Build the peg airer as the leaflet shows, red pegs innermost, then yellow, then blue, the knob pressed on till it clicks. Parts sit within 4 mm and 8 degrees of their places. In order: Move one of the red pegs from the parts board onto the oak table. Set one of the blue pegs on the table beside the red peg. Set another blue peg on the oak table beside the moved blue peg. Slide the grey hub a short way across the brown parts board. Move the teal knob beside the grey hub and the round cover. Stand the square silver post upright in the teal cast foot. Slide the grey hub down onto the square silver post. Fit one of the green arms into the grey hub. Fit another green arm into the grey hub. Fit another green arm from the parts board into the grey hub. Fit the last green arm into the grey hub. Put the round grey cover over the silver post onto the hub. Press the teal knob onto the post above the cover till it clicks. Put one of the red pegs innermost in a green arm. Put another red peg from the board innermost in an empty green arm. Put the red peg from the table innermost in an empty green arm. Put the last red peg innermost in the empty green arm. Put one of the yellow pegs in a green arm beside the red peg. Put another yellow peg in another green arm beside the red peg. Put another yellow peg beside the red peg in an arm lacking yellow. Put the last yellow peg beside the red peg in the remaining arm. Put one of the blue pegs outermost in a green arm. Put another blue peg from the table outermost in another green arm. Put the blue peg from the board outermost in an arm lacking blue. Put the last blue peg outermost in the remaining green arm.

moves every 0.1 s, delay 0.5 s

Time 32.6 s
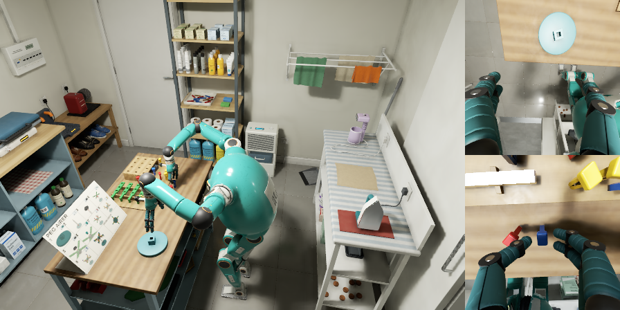C535 R399820641500600500520500598034t500474645i512525647m488525647e442753701 L409764501501600500521500598126t500575645i512426647m488426647e470726463

R487490510500525501500t500506499i500495499m500496499
R483491512500532501500t500502500i500498500m500499500
R482496513500533500500t500506499i500495499m500495499
R481499514501534500500t500501500i500499500m500499500
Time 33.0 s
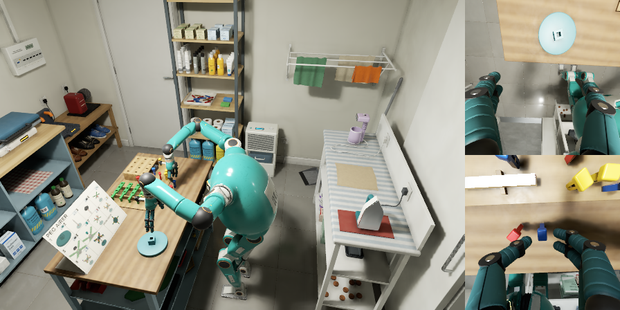C535 R399817641500600500520500598034t500474645i512525647m488525647e442750701 L409764501501600500521500598126t500575645i512426647m488426647e470726463

R482499514501534500500t500499500i500500501
R482499514500534500500t500498501i500501501e499495497
R482498514500535501500i500501500e497497496
R481498514501535501500e497499496
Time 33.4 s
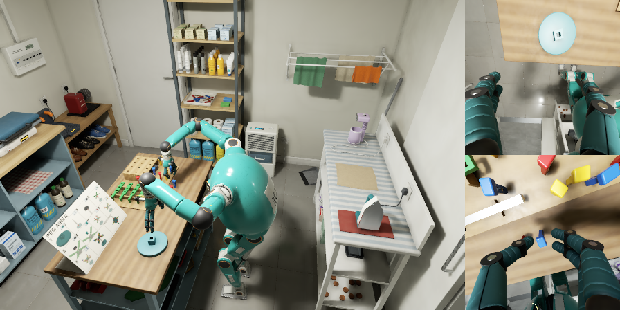C535 R393814646500600500553500585028t500477645i512522646m488523646e443749701 L409764501501600500521500598126t500575645i512426647m488426647e470726463

R482500514501534500500e496500495
R481498514500534500500
R482499514500534500500
R483499514501534501500
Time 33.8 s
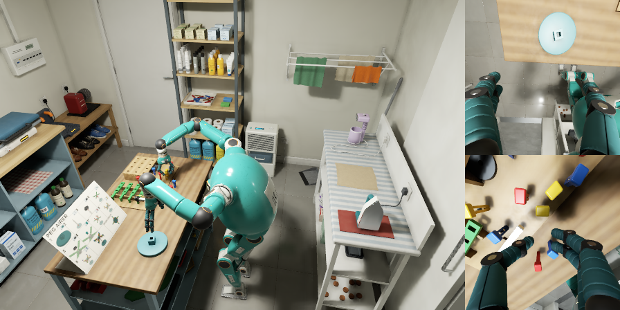C535 R385814652500600500588500547027t500477645i512522647m488522646e442749700 L409764501501600500521500598126t500575645i512426647m488426647e470726463

R482499514501534501500
R481498514501535501500
R482498514501535500500
R482498513500534500500
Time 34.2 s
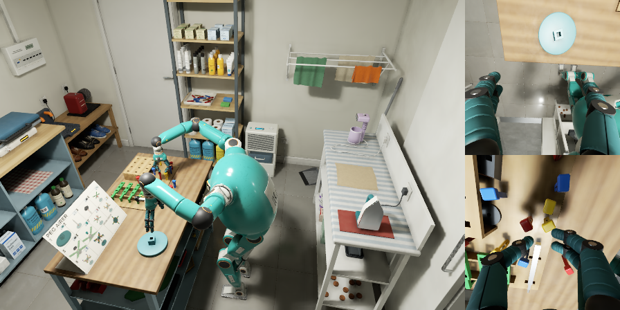C535 R377813658501600500600499498027t500477646i512522647m488522646e440748698 L409764501501600500521500598126t500575645i512426647m488426647e470726463

R482499513500534501500
R482499514501534501500
R482499514501534500500
R481499513500534500500
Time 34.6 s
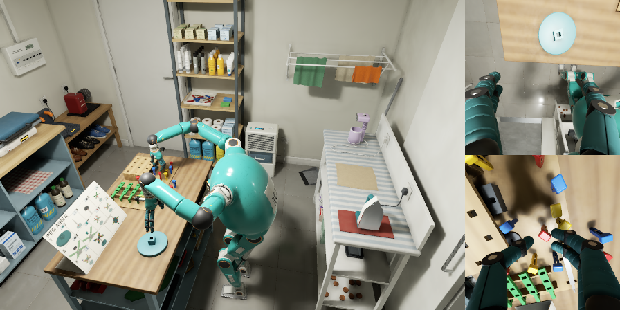C535 R370812664500600500586500448027t500477646i512522647m488522646e438749695 L409764501501600500521500598126t500575645i512426647m488426647e470726463

R483499513501532501500
R490499508501520501500
R496499503
R499500500500501500500
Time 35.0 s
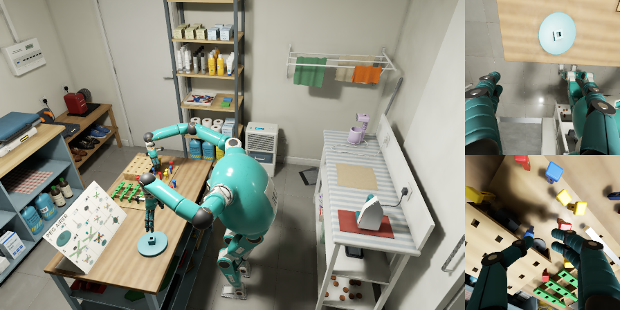C535 R362812670500600500549500413027t500477646i512522647m488522646e435750690 L409764501501600500521500598126t500575645i512426647m488426647e470726463

R500500500
hold
hold
hold
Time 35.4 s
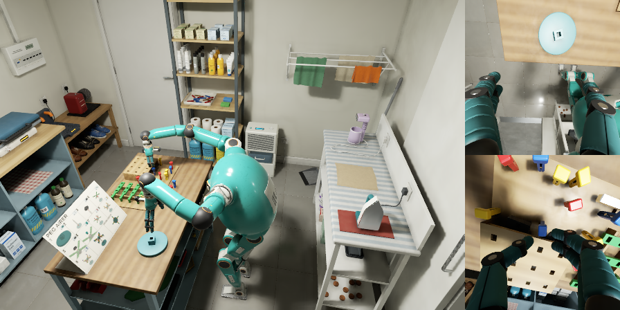C535 R356811675500600500514500401027t500477646i512522647m488522646e431752684 L409764501501600500521500598126t500575645i512426647m488426647e470726463

R501509500500504500500
R502517500500508500500
R502520501500507500500
R501517501
R500513500
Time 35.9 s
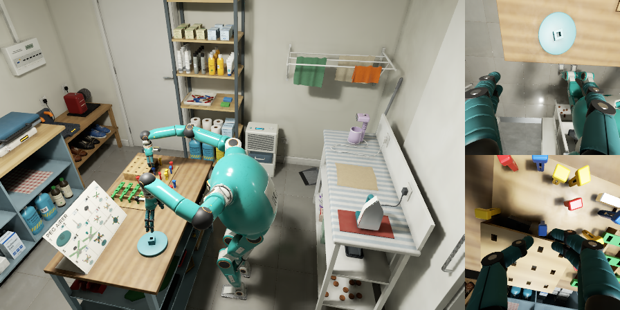C535 R356811675500600500514500401027t500477646i512522647m488522646e430752683 L409764501501600500521500598126t500575645i512426647m488426647e470726463

R500510499
R500506500
hold
hold
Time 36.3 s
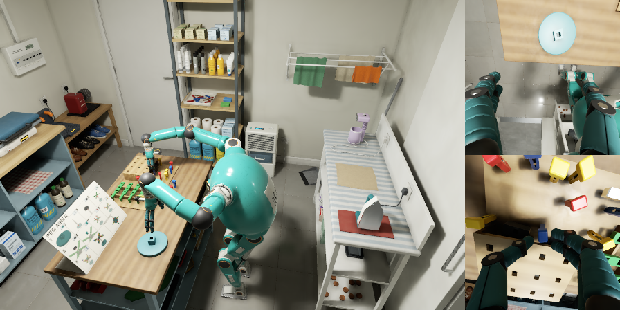C535 R357818675500600500505500400027t500477646i512522647m488522646e431755685 L409764501501600500521500598126t500575645i512426647m488426647e470726463

hold
hold
Rt500506500i500495500m500493501
Rm500491501
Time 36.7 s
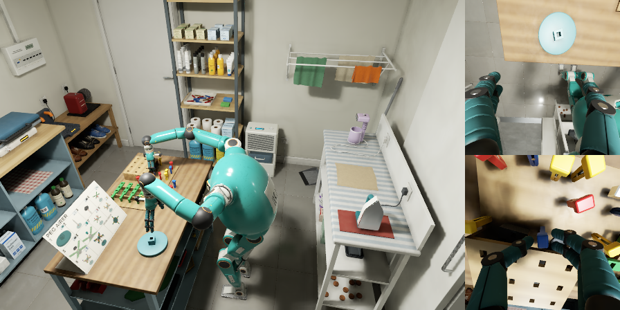C535 R357822675500600500505500400027t500477646i512522647m488522646e431757685 L409764501501600500521500598126t500575645i512426647m488426647e470726463

Rt500506500m500496500
Rt500505500i500495500m500495500
Rt500502500i500495500
Rt500503499i500499499m500498499
Rt500507497i500496498m500495498
Rt500512495i500493497m500492497
R500489500t500513495i500491497m500491497
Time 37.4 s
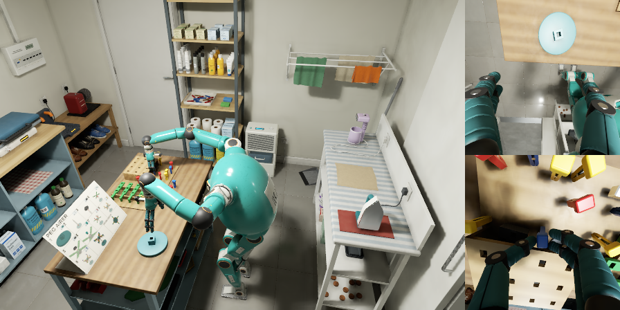C535 R357821675500600500505500400017t500482646i512518647m488515647e431757685 L409764501501600500521500598126t500575645i512426647m488426647e470726463

R500468500t500512495m500490496
R500453499t500512495i500490497
R500449499m500489496
R508454497500498500500
